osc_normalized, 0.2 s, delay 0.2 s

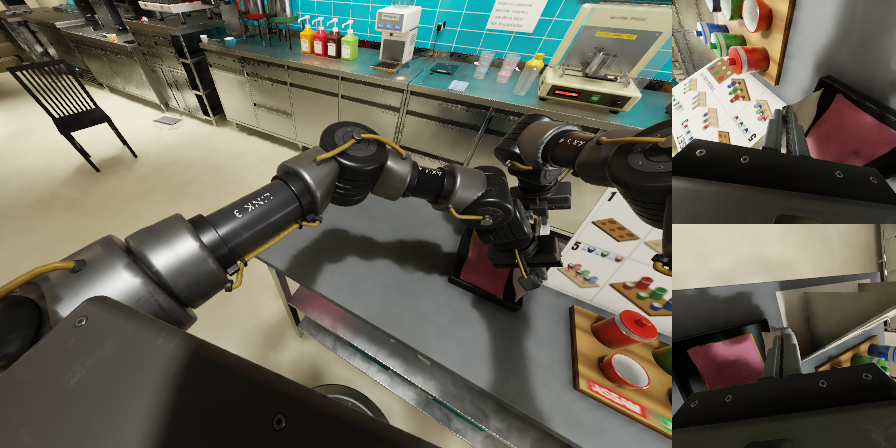R 707 -343 128, 17 -55 -82, -18 -83 52, 2. L 522 -305 126, 13 -70 -70, 15 71 -69, 8. Base. Head 20 49. Camera 124 26 593, 62 23 -75, 34 -94 0

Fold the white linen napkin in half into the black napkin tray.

[0.000, 0.000, 0.000, 0.000, 0.000, 0.000, 0.98, 0.000, 0.000, 0.000, 0.000, 0.000, 0.000, 0.90, 0.000, 0.000, 0.000, 0.000, 0.000]
